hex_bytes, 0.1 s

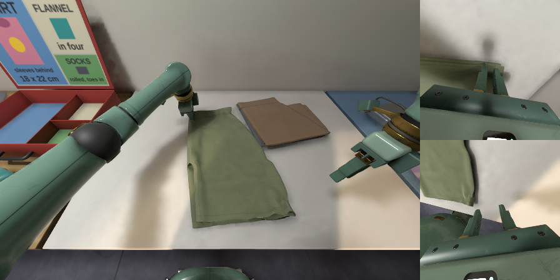R 312 316 163, -24 97 -9, 91 26 33, 40. L -80 426 501, 11 97 24, -6 -23 97, 13. Base. Head 0 50. Camera 448, 0 76 64, 100 0 0

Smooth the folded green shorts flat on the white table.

800800800800800800A3E7FE8097CD800800800E05800800800800800
